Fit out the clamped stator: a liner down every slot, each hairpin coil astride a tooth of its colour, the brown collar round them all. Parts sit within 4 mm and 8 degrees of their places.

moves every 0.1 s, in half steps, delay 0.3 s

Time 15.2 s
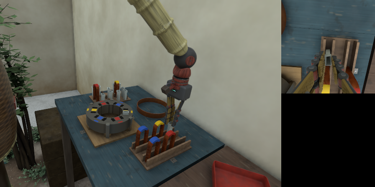C525 R546602409501600500568499426015e464467387

R418464544499484503500
R404484552498482501500
R398494554500482500500
R398496554501480502500
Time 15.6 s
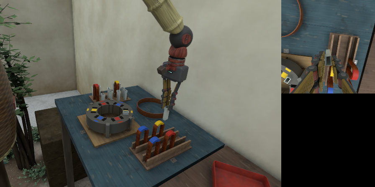C525 R538584414501600500572499431015e458450389

R399496551501480502500
R399496551501482502500
R400496553501482502500
R405500549501482502500
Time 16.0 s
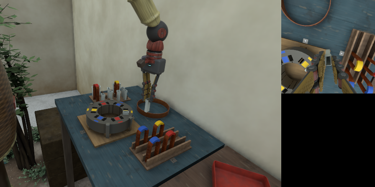C525 R517583425501600500581499441015e449439396

R416506543501484502500
R435510532501486502500
R460510519
R484506508
